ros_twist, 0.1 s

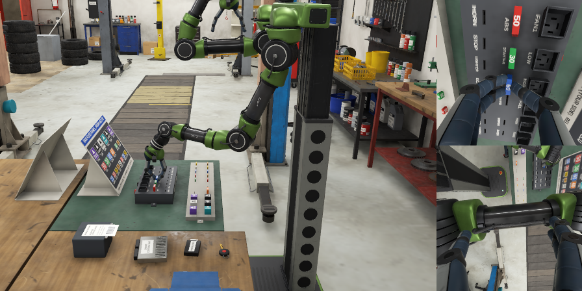R 257 -223 1500, 0 0 -100, 100 0 0, 126, tips 0 -75 146, 12 74 147, -12 74 147. L 585 22 855, -5 0 -100, 100 1 -5, 3, tips 0 9 145, 12 -11 146, -12 -11 146. Base. Camera 358 1816 1647, -3 -94 -33, -100 2 2

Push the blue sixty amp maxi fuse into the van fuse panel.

right_twist: {linear: {x: -0.006, y: 0.002, z: 0.002}, angular: {x: 0.00, y: 0.00, z: 0.00}}
right_gripper: {position: 0.126}
right_thumb: {thumb_x: 0.000, thumb_y: 0.000, thumb_z: 0.000}
right_index: {index_x: 0.000, index_y: 0.000, index_z: 0.000}
right_middle: {middle_x: 0.000, middle_y: 0.000, middle_z: 0.000}
left_twist: {linear: {x: -0.005, y: 0.000, z: -0.038}, angular: {x: 0.00, y: 0.00, z: 0.00}}
left_gripper: {position: 0.000}
left_thumb: {thumb_x: 0.000, thumb_y: 0.000, thumb_z: 0.000}
left_index: {index_x: 0.000, index_y: 0.000, index_z: 0.000}
left_middle: {middle_x: 0.000, middle_y: 0.000, middle_z: 0.000}
cmd_vel: {linear: {x: 0.000, y: 0.000}, angular: {z: 0.00}}
